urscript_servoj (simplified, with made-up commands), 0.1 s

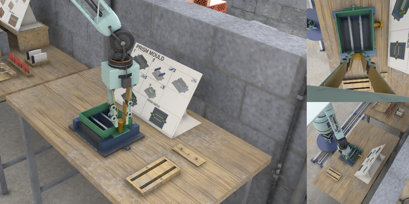R joints 33 38 103 0 39 74, 670 -422 123, 0 0 -100, 95 -31 0, 30. Torso joints 138. Base. Camera -119 -1275 912, 64 56 -52, 68 -73 5
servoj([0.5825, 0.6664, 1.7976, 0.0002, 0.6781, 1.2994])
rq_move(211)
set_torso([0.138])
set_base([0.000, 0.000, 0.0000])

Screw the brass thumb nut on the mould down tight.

servoj([0.5824, 0.6665, 1.7975, 0.0007, 0.6781, 1.6654])
rq_move(254)
set_base([0.000, 0.000, 0.0001])
